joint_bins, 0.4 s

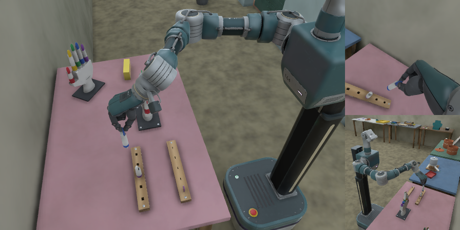R joints 93 18 -84 81 50 -81 71, 683 25 233, 12 1 -99, 98 -12 12, 0, tips 15 40 124, 16 54 125, 6 45 62, -10 43 56, -22 42 51. Torso joints 676. Base. Camera 637 562 856, -14 -65 -74, -97 24 -4

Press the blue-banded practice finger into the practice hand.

136 164 136 137 144 133 99 0 128 128 128 128 128 128 128 128 128 128 128 128 128 128 128 128 128 128 128
